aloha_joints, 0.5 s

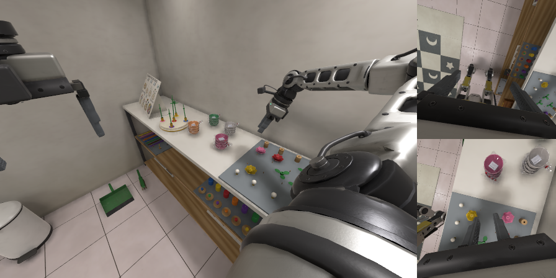R joints 35 114 -55 87 -51 63 -57, 311 -596 199, 31 16 -94, 46 -89 0, 30. L joints 125 9 -95 80 124 -97 71, 403 -14 373, 0 0 -100, 0 -100 0, 110. Torso joints 415. Base. Head -45 35. Camera 102 -62 505, 58 -58 -57, -71 -71 0
[2.180, 0.160, -1.663, 1.390, 2.161, -1.687, 1.239, 1.00, 0.604, 1.994, -0.953, 1.515, -0.889, 1.098, -0.997, 0.27, 0.415, 0.000, 0.000, 0.000, -0.785, 0.609]

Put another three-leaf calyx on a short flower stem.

[2.178, 0.158, -1.664, 1.386, 2.160, -1.688, 1.236, 1.00, 0.601, 1.991, -0.949, 1.512, -0.891, 1.100, -0.995, 0.27, 0.415, -0.123, 0.000, -0.002, -0.785, 0.609]
